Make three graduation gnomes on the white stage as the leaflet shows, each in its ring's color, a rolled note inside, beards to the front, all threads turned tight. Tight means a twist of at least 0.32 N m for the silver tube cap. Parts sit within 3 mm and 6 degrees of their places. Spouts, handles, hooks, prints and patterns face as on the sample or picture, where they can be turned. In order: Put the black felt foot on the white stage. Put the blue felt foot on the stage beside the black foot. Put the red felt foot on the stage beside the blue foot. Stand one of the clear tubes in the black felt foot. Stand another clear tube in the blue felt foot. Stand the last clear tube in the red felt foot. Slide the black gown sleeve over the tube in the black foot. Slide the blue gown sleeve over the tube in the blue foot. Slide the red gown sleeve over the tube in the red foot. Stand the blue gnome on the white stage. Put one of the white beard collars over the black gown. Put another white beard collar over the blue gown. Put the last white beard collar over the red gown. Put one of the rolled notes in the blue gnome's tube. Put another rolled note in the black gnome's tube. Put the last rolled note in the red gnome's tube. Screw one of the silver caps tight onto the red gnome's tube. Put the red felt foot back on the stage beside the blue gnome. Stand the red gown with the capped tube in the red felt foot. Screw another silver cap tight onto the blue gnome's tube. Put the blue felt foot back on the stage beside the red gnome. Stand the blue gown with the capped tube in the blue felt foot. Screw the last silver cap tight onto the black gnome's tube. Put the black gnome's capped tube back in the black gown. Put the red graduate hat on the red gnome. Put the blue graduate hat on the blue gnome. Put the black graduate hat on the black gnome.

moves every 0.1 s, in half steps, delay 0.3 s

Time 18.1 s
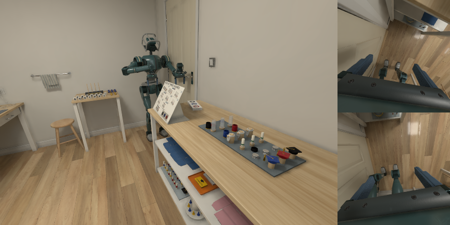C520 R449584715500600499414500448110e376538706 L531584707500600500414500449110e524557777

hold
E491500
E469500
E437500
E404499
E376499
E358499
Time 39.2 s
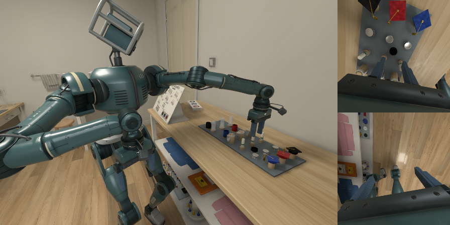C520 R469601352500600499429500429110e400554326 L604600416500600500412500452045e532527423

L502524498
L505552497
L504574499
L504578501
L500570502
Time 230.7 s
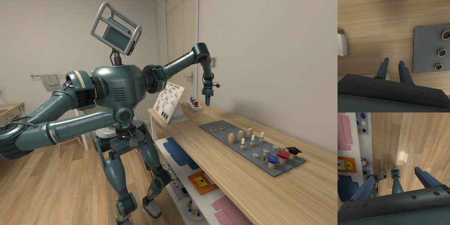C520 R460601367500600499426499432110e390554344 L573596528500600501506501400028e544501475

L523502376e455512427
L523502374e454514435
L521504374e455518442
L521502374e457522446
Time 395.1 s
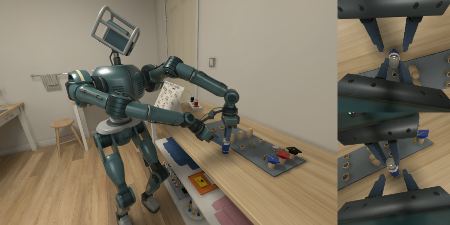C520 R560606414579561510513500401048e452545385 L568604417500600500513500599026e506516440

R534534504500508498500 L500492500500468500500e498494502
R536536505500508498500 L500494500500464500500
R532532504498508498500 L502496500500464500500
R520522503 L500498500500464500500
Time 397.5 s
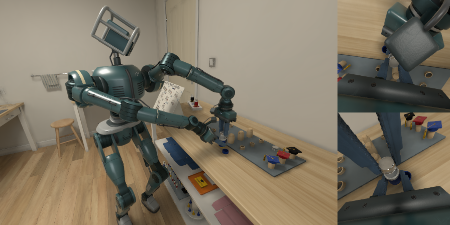C520 R568616424580560503504500400034e458555400 L566601426500600500469500595026e501512440

R499516506 L497522508
R500512502 L500516502
R500506500500500500512 L500508500500500500515
R500502500 L500502500
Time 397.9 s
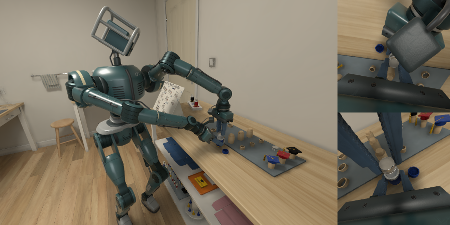C520 R567619429580560503504500400034e459558402 L565604431500600500469500595026e502511440

hold
hold
R498500498 L500498498500498500500
R490492499501498496500 L500480498500484500500
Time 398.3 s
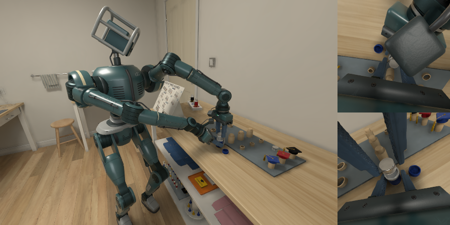C520 R567620429580560503504500400043e459559403 L565606431500600500469500595040e502512440

R482482496501494490500 L501462494500464500500
R473470492502492486500 L505464478500438500503e492496497
R465462489502490484503 L511482463500418502500e502512496
R460454483504488484500 L512496453500406502500e509524495
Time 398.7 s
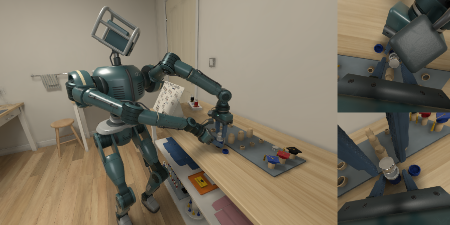C520 R566620429581559504505500400046e458559402 L565605431500600500464500593041e502512440

R457448476504488484500e442514430 L513504449502404500500e509532493
R458442468502488482500e436520435 L510516455502414500500e511536493
R456442464502490482500e433520441 L509532465500432500500
R457442460502492488500e438508446 L506556483498460500500
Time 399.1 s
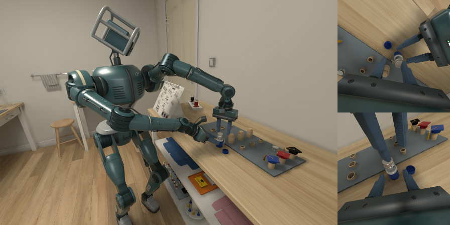C520 R559612427586550511512501401049e450561388 L567600424500600500421500561041e501514439

R457444458501494494500e444498452 L503574494
R461446457e449492459 L500568500500498500500
R465450459500500498500 L500548500
R470456464 L500524500
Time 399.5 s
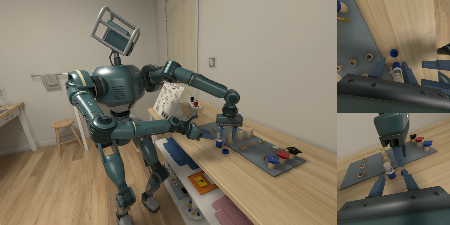C520 R549600420590540518519500402049e436564375 L569607417500600500401500516044e504522438

R476462469
R483474476
R488484484
R495492493
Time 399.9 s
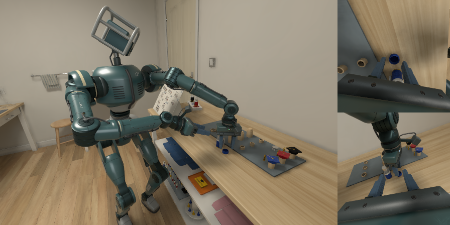C520 R541589411590539519520500402049e426560367 L569618417499600500401499515044e506529438

hold
hold
R500502500
hold
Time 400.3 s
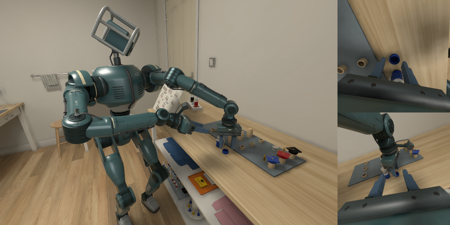C520 R539584408590539519520500402049e423555364 L569618417500600500401500515044e506528438

hold
L498510500
L496520501
L496524501
L498522502
L500514500
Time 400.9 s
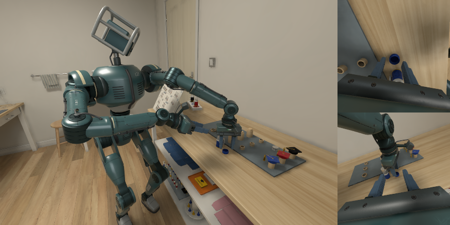C520 R539585408590539519520500402049e423555364 L569618417500600500401500515044e506529438

hold
hold
L500500500500500500483
hold
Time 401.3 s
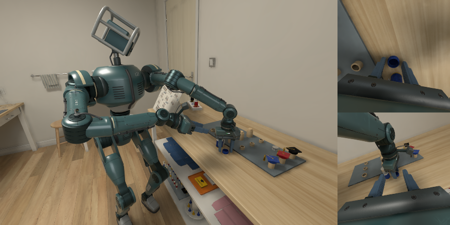C520 R539585408590539519520500402049e423555364 L568623417500600500401499516044e506531438

hold
hold
hold
hold
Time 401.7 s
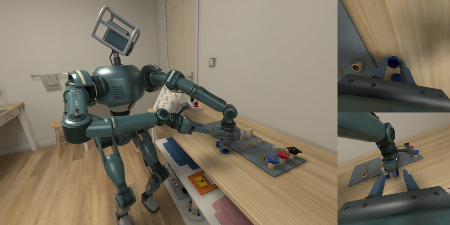C520 R539585408590539519520500402049e423555364 L568623417500600500401500516031e506531438

L500500500500500500497
hold
L500500500500500500496
hold
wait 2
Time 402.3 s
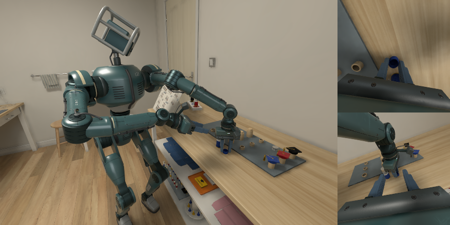C520 R539585408590539519520500402049e423555364 L568623417500600500401500516026e506531438

hold
hold
L500500500500500500503
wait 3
L500500500500500500497
hold
